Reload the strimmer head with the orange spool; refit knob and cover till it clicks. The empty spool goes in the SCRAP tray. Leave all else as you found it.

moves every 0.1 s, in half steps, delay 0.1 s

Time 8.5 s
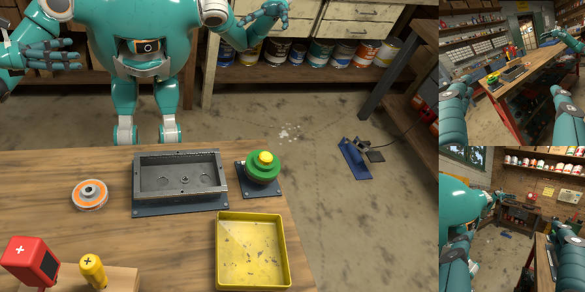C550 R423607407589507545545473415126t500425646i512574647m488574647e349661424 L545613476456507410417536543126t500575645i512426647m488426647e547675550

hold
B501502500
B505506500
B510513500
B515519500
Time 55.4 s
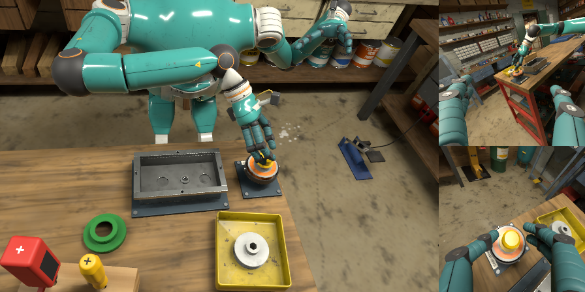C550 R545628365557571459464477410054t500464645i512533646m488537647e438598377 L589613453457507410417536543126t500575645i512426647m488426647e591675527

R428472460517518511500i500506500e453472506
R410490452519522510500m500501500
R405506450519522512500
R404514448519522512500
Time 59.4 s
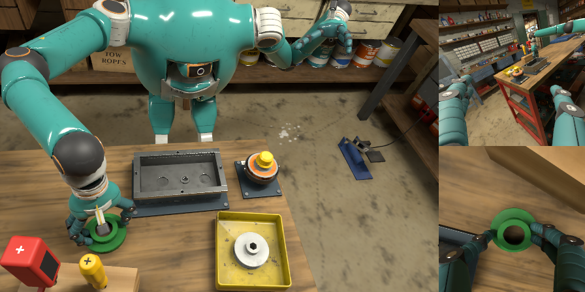C550 R459653319504600494413500450055t500464645i512535646m488536646e409605380 L589613453457507410417536543126t500575645i512426647m488426647e591675527

Rt500501500i500500501m500499500
R500502500t500514497i500491498m500490498
Rt500528490i500479494m500479494
Rt500538484i500471490m500471491
Rm500471491
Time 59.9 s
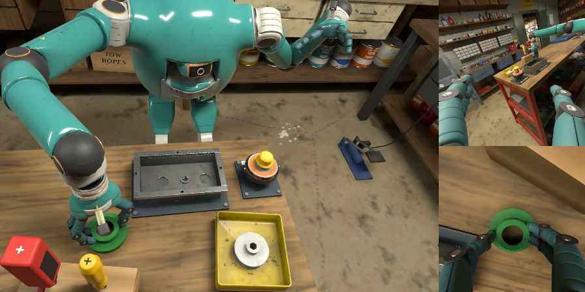C550 R459653319504600494413500450047t500468645i512531646m488533646e409605380 L589613453457507410417536543126t500575645i512426647m488426647e591675527

Rt500537484i500471490m500469490
R500496500
R500476500500498500500
R504452501500496500500
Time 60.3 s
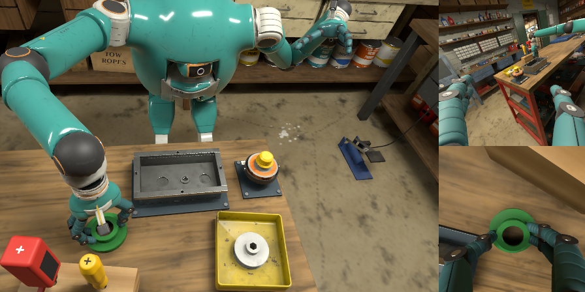C550 R459652319503600494413500450046t500469645i512531646m488533646e410604380 L589613453457507410417536543126t500575645i512426647m488426647e591675527

R520428503500492500500e525462499
R537416508500490500500
R561424514500488500500
R581442517500486500500
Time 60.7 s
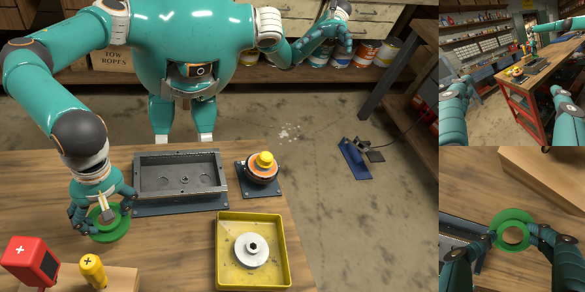C550 R464636320504600494417500445046t500469645i512531646m488533646e417596380 L589613453457507410417536543126t500575645i512426647m488426647e591675527

R593462521500486500500
R601476525500488500500
R600486529500488500500e570482500
R602486533500488500500
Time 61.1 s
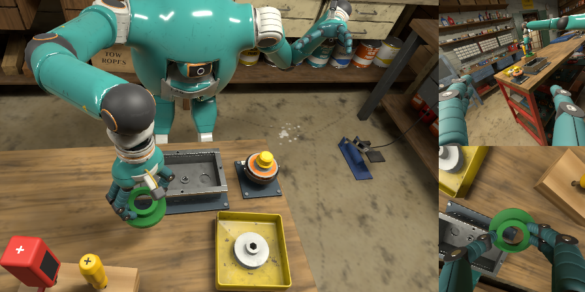C550 R485629326504600495423500436046t500469645i512531646m488533646e433592379 L589613453457507410417536543126t500575645i512426647m488426647e591675527

R595486540500488500500
R595486544500488500500
R594486547500488500500
R591488550499488498500
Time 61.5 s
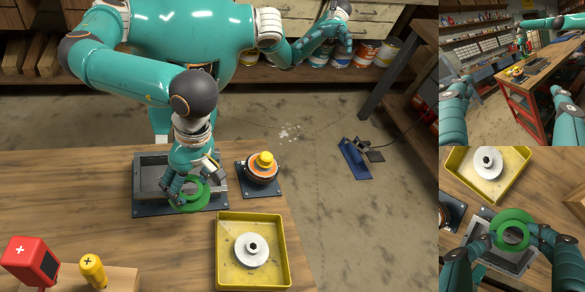C550 R506626335504600495429500430046t500469645i512531646m488533646e448590380 L589613453457507410417536543126t500575645i512426647m488426647e591675527

R590486554499486498500
R588486560500486500500
R585486563500488500500e565484525
R581488564502488499500e562486529
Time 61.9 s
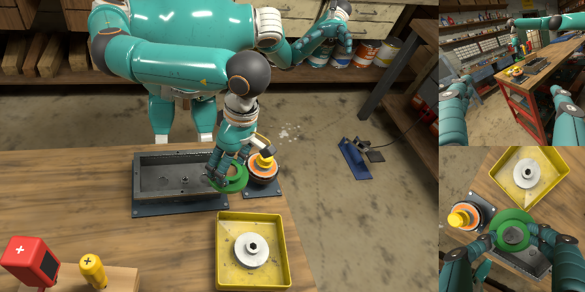C550 R526623347505600495437500423046t500469645i512531646m488533646e462588385 L589613453457507410417536543126t500575645i512426647m488426647e591675527

R580490567502488499500e561490533
R575500564500488500500e556498531
R558518549499490498500e534506517
R536538529499492498500
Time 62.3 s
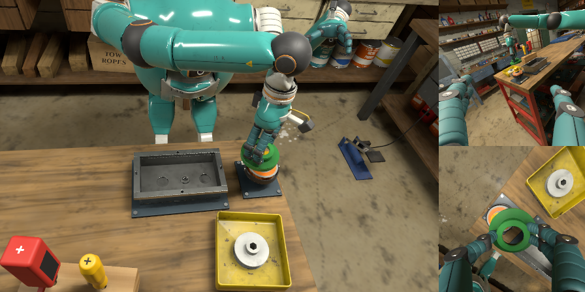C550 R543622361505600496444500417046t500469645i512531646m488533646e474587391 L589613453457507410417536543126t500575645i512426647m488426647e591675527

R516546513
R504540505
R498522501
R499508498
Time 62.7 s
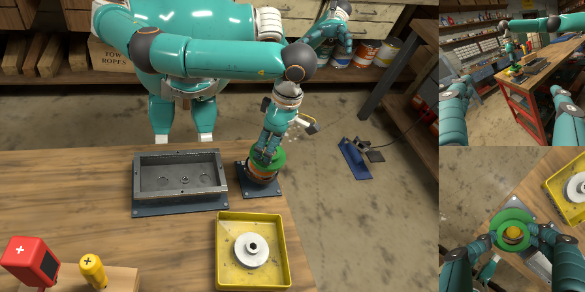C550 R546631364506600496446500416046t500469645i512531646m488533646e473591389 L589613453457507410417536543126t500575645i512426647m488426647e591675527

hold
hold
hold
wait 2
R500514500499500503500
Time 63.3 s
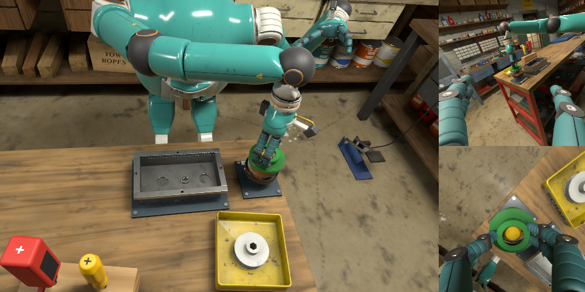C550 R546631364506600496446500416046t500469645i512531646m488533646e473591389 L589613453457507410417536543126t500575645i512426647m488426647e591675527

R502530499499500504500
R502534499
R500528500
R499524498
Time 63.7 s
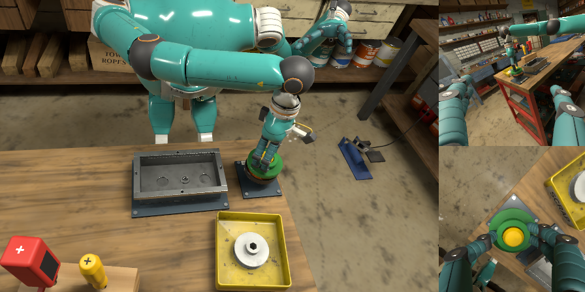C550 R546638364504600496446499416046t500469645i512531646m488533646e474595388 L589613453457507410417536543126t500575645i512426647m488426647e591675527

R499520498
R502520499
R502526499501500502500
R502528499
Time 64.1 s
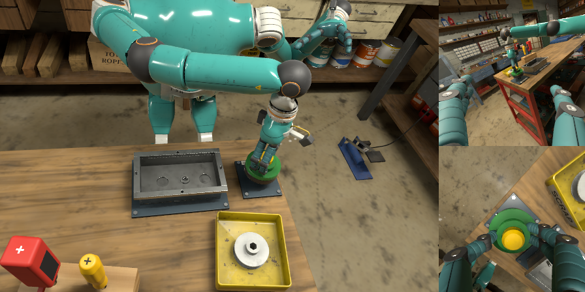C550 R546639364504600495446498416046t500469644i512531646m488533646e473595388 L589613453457507410417537543126t500575645i512426647m488426647e591675527

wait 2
R501516497
R501506497
R501502497
R501498497
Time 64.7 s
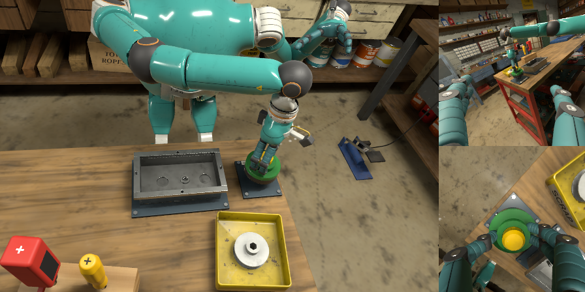C550 R546639364503600496446498416046t500469644i512531646m488533646e474595388 L589613453457507410417536543126t500575645i512426647m488426647e591675527

R501496497
hold
hold
R500500500
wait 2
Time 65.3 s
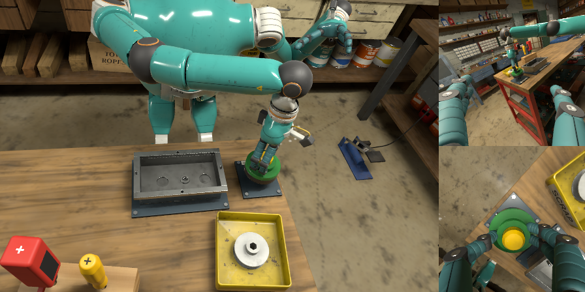C550 R546639364503600496446498416046t500469644i512531646m488533646e473595388 L589613453457507410417536543126t500575645i512426647m488426647e591675527

hold
Rt500523493i500482496m500481496
Rt500504500i500497500m500497500
Rt500499500i500501500m500501500
Rt500498500i500502500m500502500
Rt500497500i500503500m500503500
Rt500494500i500506500m500506500
Rt500492500i500507500m500507500
Rm500503500
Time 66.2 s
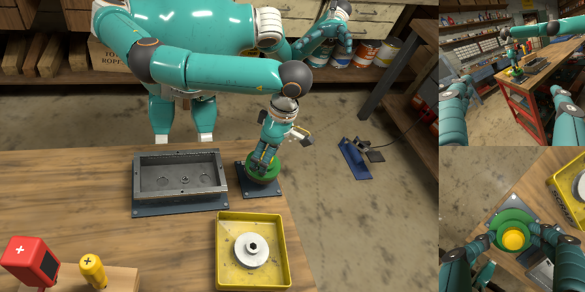C550 R546639364504600496446498416058t500463645i512537647m488539647e474595388 L589613453457507410417536543126t500575645i512426647m488426647e591675527

hold
Ri500501500
R500490500t500499501
R499466498
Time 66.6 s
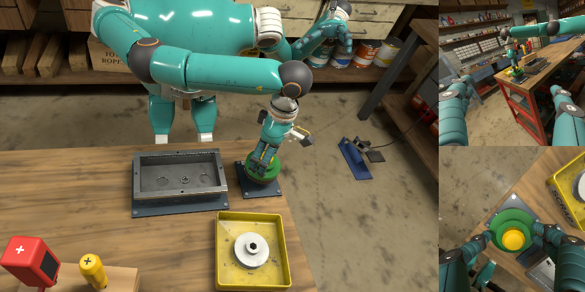C550 R546638364504600496446498416066t500458645i512541647m488541647e474595388 L589613453457507410417536543126t500575645i512426647m488426647e591675527

R496440501499500496500
R487420511493500486500
R472414523485500478500
R457420533482500473500e396462472
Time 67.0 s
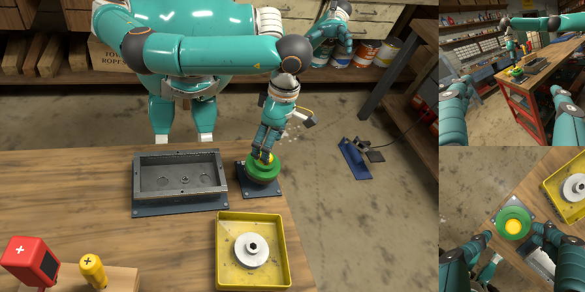C550 R543622366513599490446499416066t500458646i512541647m488541647e465588386 L589613453457507410417536543126t500575645i512426647m488426647e591675527

R449426540482500468500e387468475
R446430543482500468500
R449440542483498472500
R458464537487498477500
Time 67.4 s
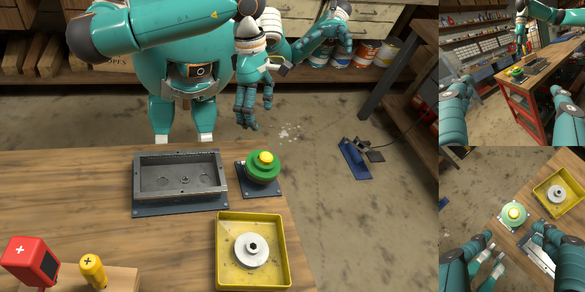C550 R532607375536590476446499416066t500458646i512541647m488541647e442582383 L589613453457507410417536543126t500575645i512426647m488426647e591675527

R472486523492500484500
R489496510
hold
hold
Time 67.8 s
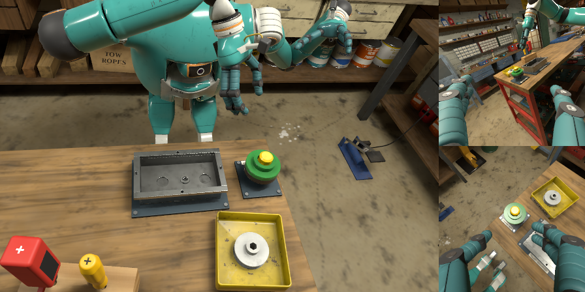C550 R529605378542587473446500416066t500458646i512541647m488541647e435582382 L589613453457507410417536543126t500575645i512426647m488426647e591675527

hold
hold
hold
hold
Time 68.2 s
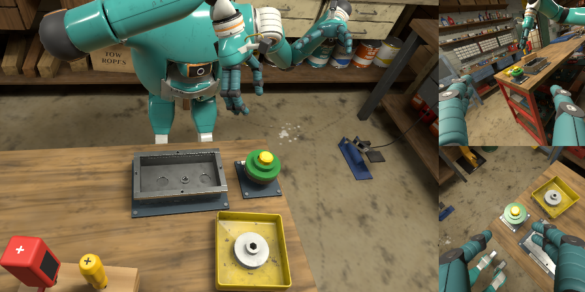C550 R529605378542587473446500416066t500458646i512541647m488541647e436582382 L589613453457507410417536543126t500575645i512426647m488426647e591675527

hold
hold
hold
hold
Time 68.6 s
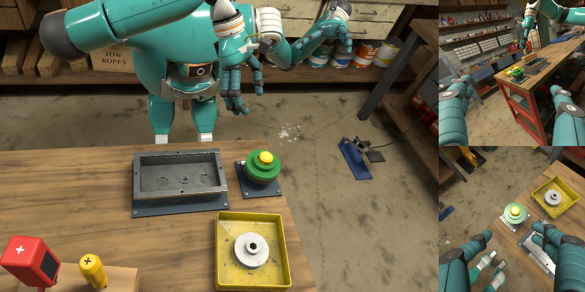C550 R529605378542587473446500416066t500458646i512541647m488541647e436582382 L589613453457507410417536543126t500575645i512426647m488426647e591675527

done
